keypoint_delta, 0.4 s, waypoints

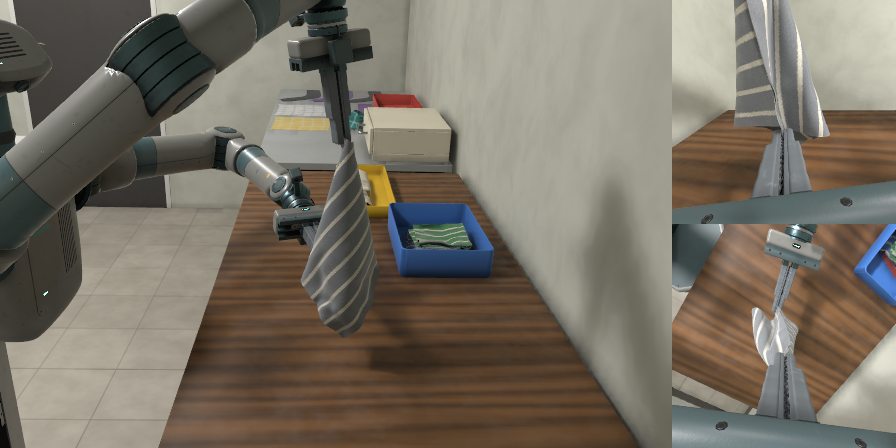R 15 261 1048, 15 99 -1, 87 -13 47, 2. L 0 514 1086, 35 20 -91, -93 0 -36, 2. Base. Camera 676, 1 37 93, 100 -2 0

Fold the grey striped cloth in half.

R505503495506499503499500499 L483484502516520511507520510
